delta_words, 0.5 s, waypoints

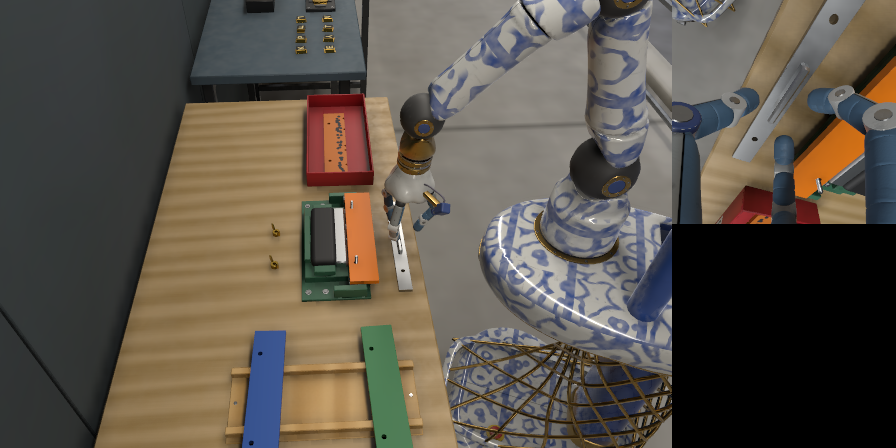R 122 766 759, -6 100 0, -100 -6 -5, 44, tips 0 -30 147, 26 15 146, -25 15 146. Base. Camera 822, -1 71 71, 100 1 0

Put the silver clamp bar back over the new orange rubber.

R left 1 down 31 near 2 tipaway 0 open 1t500500500i500500500m500500500 B500500500
